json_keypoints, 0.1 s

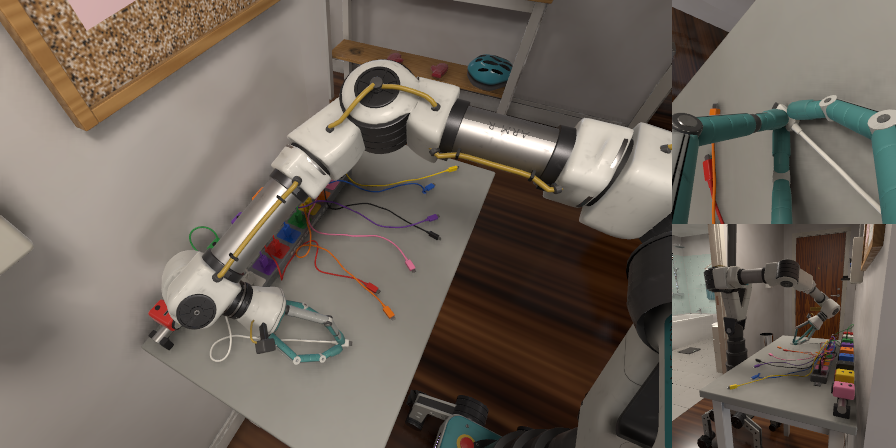R 415 -9 12, -67 -29 -69, 63 27 -73, 4, tips 0 -3 198, 11 4 199, -10 3 199. Base. Camera 277 201 681, 32 -53 -79, -88 -47 -4
{"arm": {"points": [495.6, 25.5, 94.7, 407.8, -12.2, 21.2, 422.8, -5.7, 3.8], "thumb": [0.0, -2.6, 197.5], "index": [10.9, 3.5, 198.8], "middle": [-10.5, 3.3, 198.8]}, "base": [0.0, 0.0, 0.000]}

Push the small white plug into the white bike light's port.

{"arm": {"points": [495.2, 25.1, 94.7, 408.5, -12.0, 19.9, 421.3, -6.4, 5.0], "thumb": [0.0, 3.4, 195.1], "index": [-6.4, -2.8, 192.5], "middle": [6.8, -3.0, 192.6]}, "base": [0.0, 0.2, 0.000]}
